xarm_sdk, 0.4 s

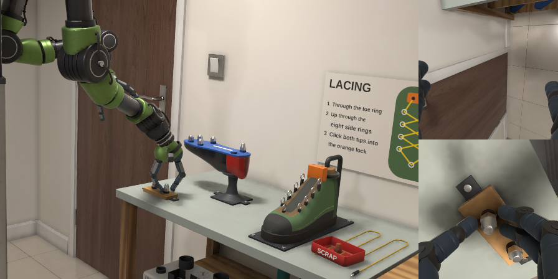R 433 -43 816, 0 1 -100, -97 23 0, 23, tips 0 -21 146, 12 19 146, -12 20 147. L 362 264 1036, 53 8 -85, -84 -13 -53, 126, tips 0 75 145, 12 -74 147, -12 -74 147. Base. Camera -214 -1496 1287, 47 86 -19, 88 -47 6
right.set_servo_cartesian([432.6, -43.0, 815.5, 179.7, 0.2, -103.3])
right.set_gripper_position(154)
right.move_thumb(0.0, -20.5, 145.7)
right.move_index(11.5, 19.2, 146.2)
right.move_middle(-11.5, 19.5, 146.5)
left.set_servo_cartesian([362.4, 263.8, 1036.5, -147.9, -0.1, -81.4])
left.set_gripper_position(850)
left.move_thumb(0.0, 75.2, 145.4)
left.move_index(11.5, -74.1, 146.5)
left.move_middle(-11.5, -74.1, 146.5)
base.move(0.0, 0.0, 0.0)

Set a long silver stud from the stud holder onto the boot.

right.set_servo_cartesian([432.2, -42.8, 814.6, 180.0, -0.2, -103.3])
right.set_gripper_position(115)
right.move_thumb(0.0, -15.5, 145.7)
right.move_index(11.5, 16.2, 146.2)
right.move_middle(-11.5, 15.5, 146.5)
left.set_servo_cartesian([362.5, 263.7, 1036.5, -147.9, -0.1, -81.4])
base.move(0.0, -0.2, 0.0)
